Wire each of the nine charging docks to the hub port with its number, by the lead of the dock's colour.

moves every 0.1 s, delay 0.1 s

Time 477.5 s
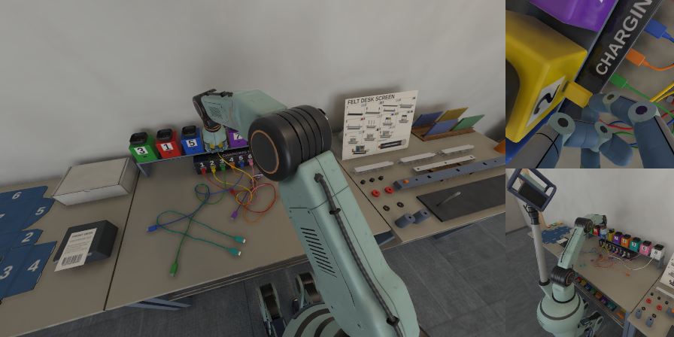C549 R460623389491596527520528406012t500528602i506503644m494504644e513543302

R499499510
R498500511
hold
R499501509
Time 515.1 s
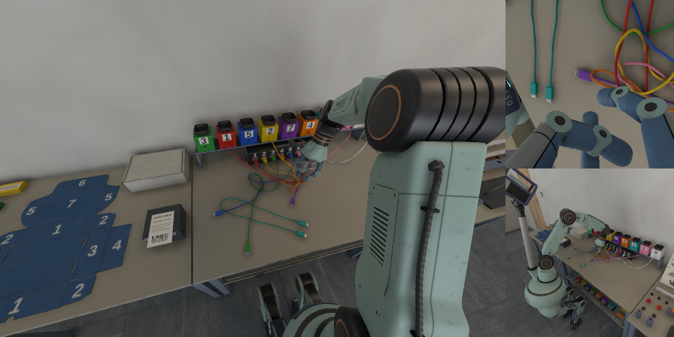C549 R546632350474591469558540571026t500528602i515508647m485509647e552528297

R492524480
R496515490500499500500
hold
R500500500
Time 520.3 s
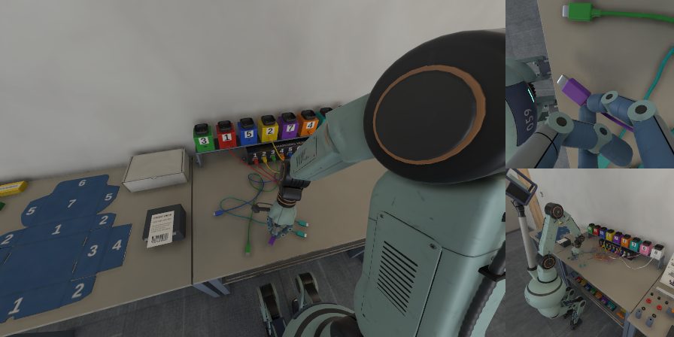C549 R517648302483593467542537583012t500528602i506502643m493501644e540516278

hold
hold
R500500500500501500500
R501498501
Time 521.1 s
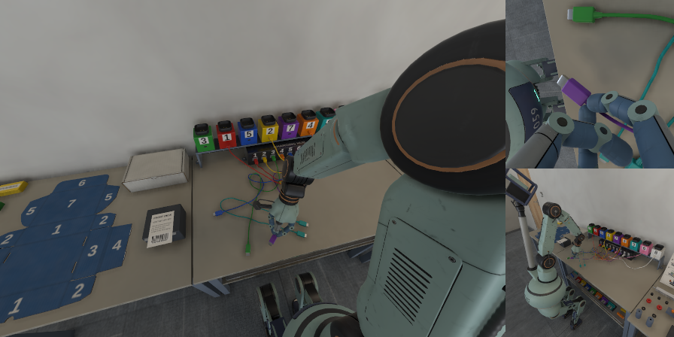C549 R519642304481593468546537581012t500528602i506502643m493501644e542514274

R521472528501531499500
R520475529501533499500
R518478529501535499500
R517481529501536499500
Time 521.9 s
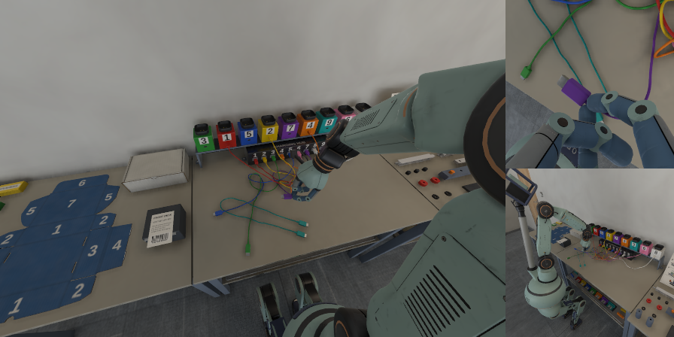C549 R535622329465594499593535507012t500528602i506502643m493501644e547510263

R512491534501538498500
R511493535501537498500
R510495536501536498500
R510496537500536498500
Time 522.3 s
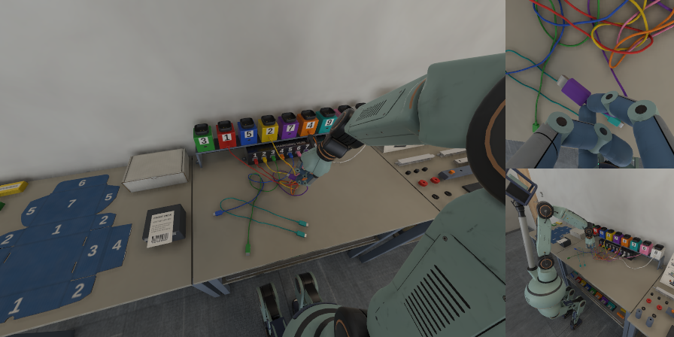C549 R541618345473595517584532456012t500528602i506502643m493501644e547510264

R511496540500536498500
R510497543500534499500
R509499545500530499500
R509501549500526499500
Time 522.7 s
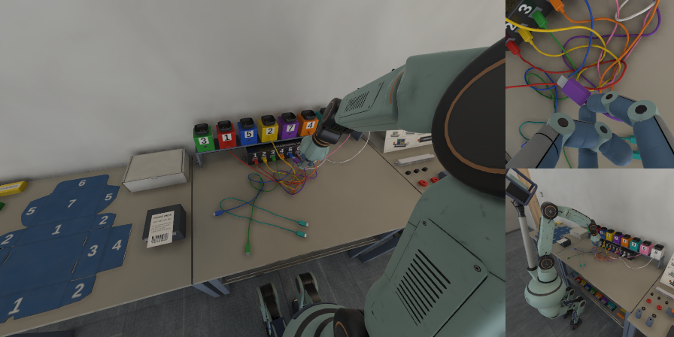C549 R546617362486595527551530420012t500528602i506502643m493501644e547512271

R506505552500516499500
R504509553
R501511553
R499511549
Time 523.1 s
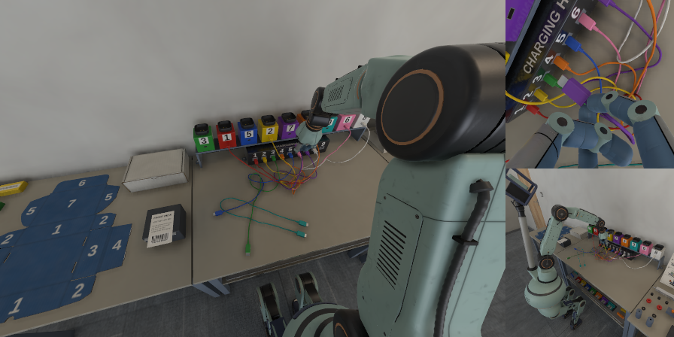C549 R549618384495596529530529409012t500528602i506502643m493501644e548522288

R496510539
R495508529501500500500
R497504515
hold
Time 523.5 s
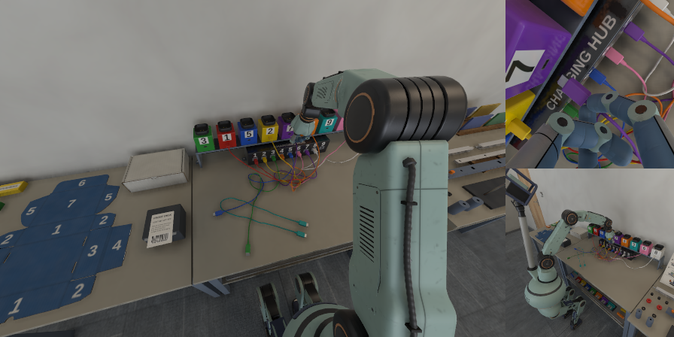C549 R548623402495596529530529409012t500528602i506502643m493501644e548533302

R500500500
R500500500501500500500
hold
hold
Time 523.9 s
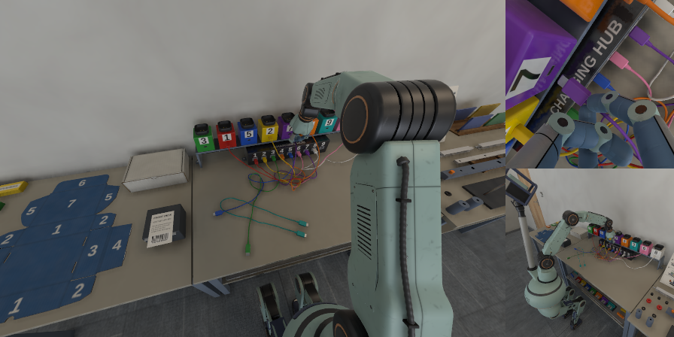C549 R548623403495595529530530409012t500528602i506502643m493501644e548534303

R499499504500499499500
R498499508500498498500
R498500508500499498500
R499500506
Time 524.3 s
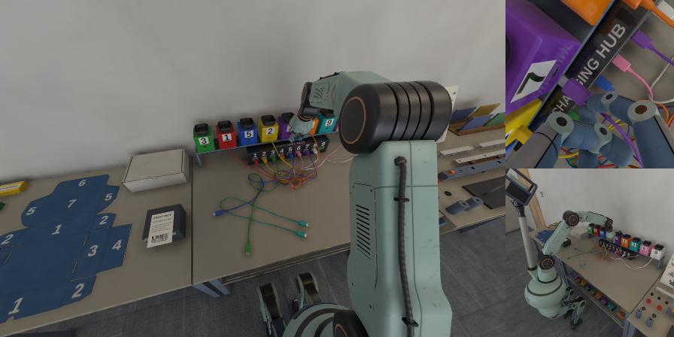C549 R547623405496595530532529410012t500528602i506502643m493501644e548535304

R499500504
R499500504
R499500504
R499499505
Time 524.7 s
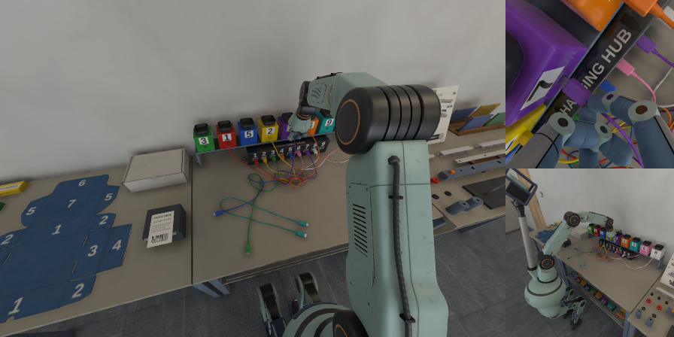C549 R547623407497595529532529410012t500528602i506503644m493502644e548537306

R498499506
R498500507
R498500508
R498499509
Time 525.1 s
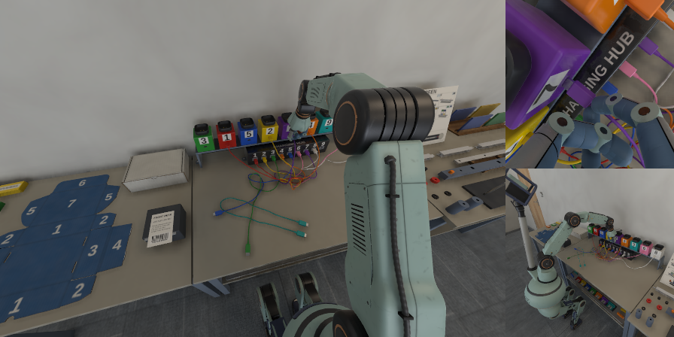C549 R547622408497596529532529410016t500528602i506508644m493507645e548538307

R498499509i491490493m510492493
R498500510i492488493m510489493
R497500511
R497500512i491487493m511489493
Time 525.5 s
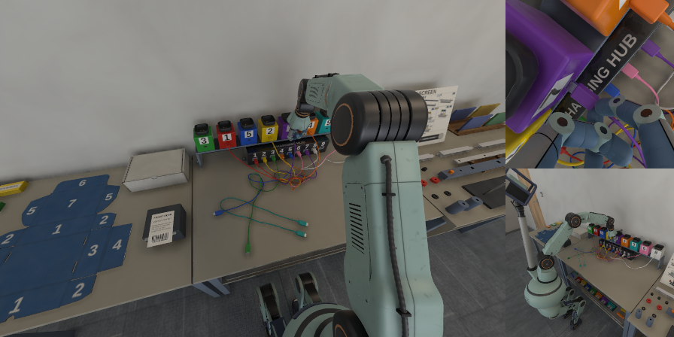C548 R546622410497596528532528410021t500528602i505513645m492512646e547540309

R497500513
R497500513
hold
hold
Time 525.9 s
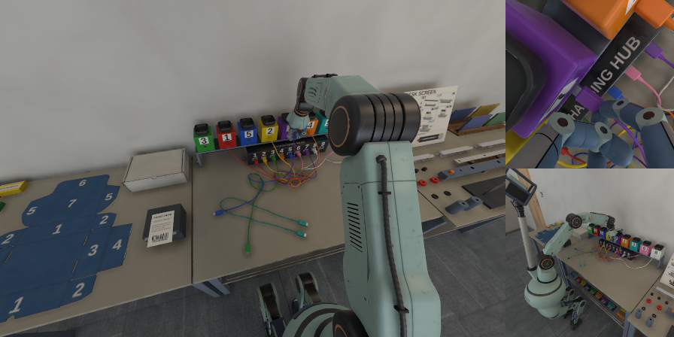C548 R546622412497596528532527409028t500528602i505518646m492517647e547541311

hold
R500501500
R502502492
R502503490
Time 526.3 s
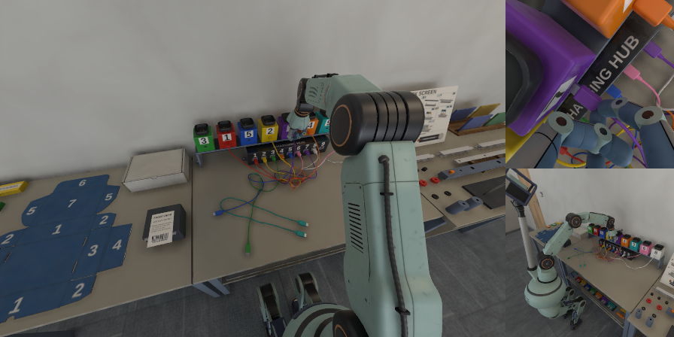C549 R546622410497596529532528410022t500528602i505514645m492512646e547540309

R502502491i490490493m511492493
R502501492i490495494m511498495
R502501492i490499494m510502495
Rm510502496
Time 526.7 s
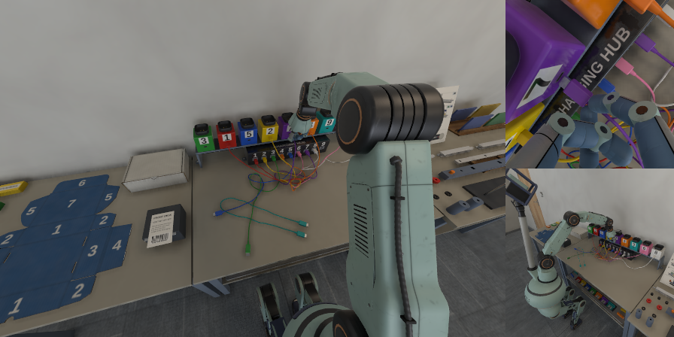C549 R547623405497595530532529410013t500528602i506504644m493503644e548536305

hold
Ri489498494
hold
hold
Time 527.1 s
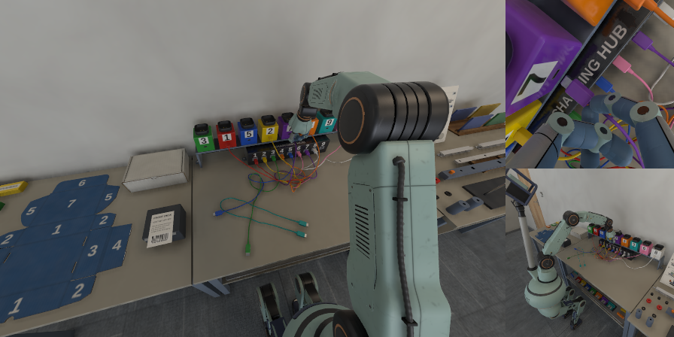C549 R547623405497595530532529410014t500528602i506506644m493504645e548535304

R499500503499499499500
R498499506497498498500
R498499506
R499499504
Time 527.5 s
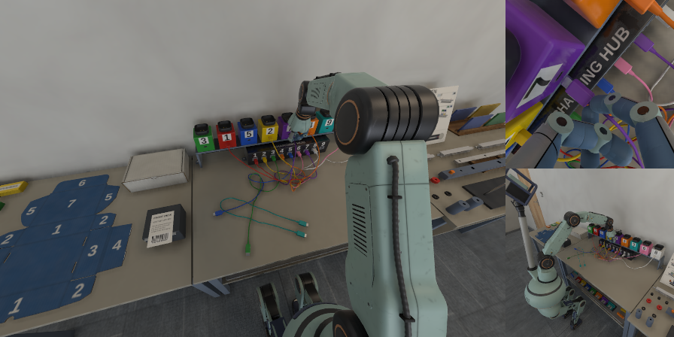C549 R547623406498596527534526410014t500528602i506506644m493505645e548537306

R499500503
R499500504
R499500505
R499499505
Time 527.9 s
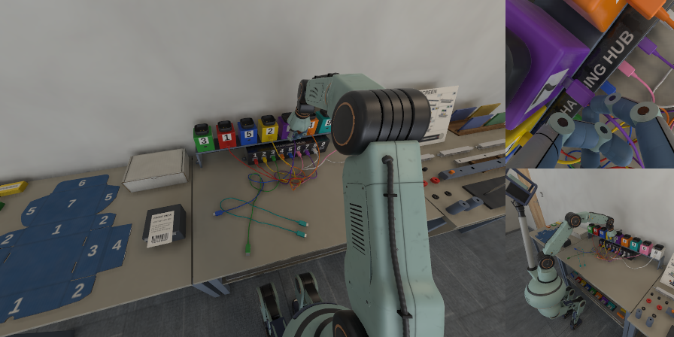C549 R547623408498596527534526410015t500528602i506507644m493505645e547539307

R498499505
R498500506
R498500507
R498500508
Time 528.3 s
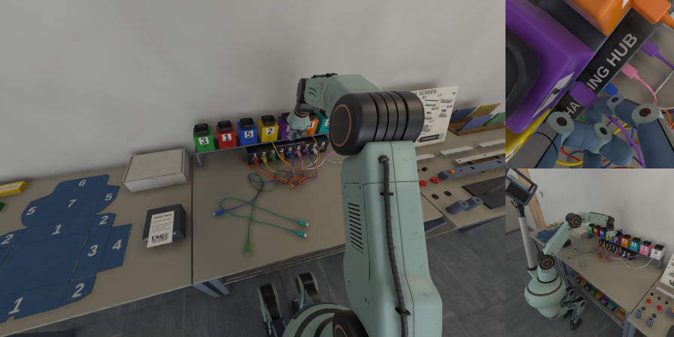C549 R546622410498596527534526410019t500528602i505511645m493509646e547540309

R498500508501499500500i490491493m510494494
R498500509m510492494
R498500509i491489493
R497500510m509490494
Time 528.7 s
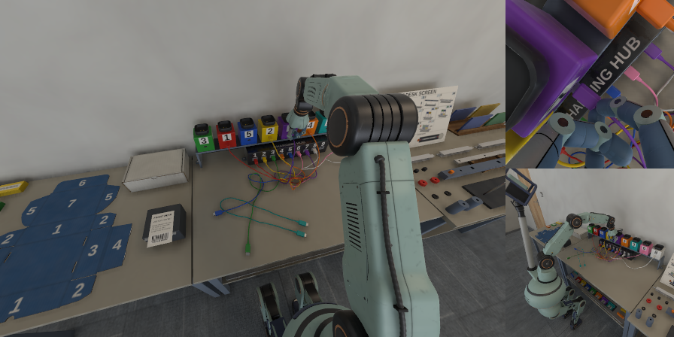C548 R546622411498596526535525410023t500528602i505514645m492513646e547542311

R497501511i490488493m511491494
R497501511
hold
R498501507
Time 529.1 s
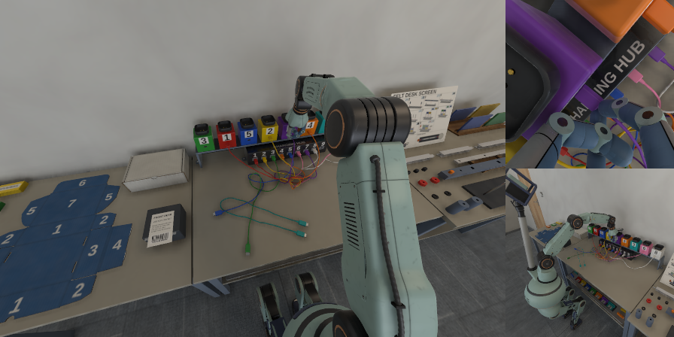C549 R545622413498597526535525410026t500529601i505517646m492515647e547544312

Rt500498498
Rt500497496
R499501506t500495498
R500502500t500495499
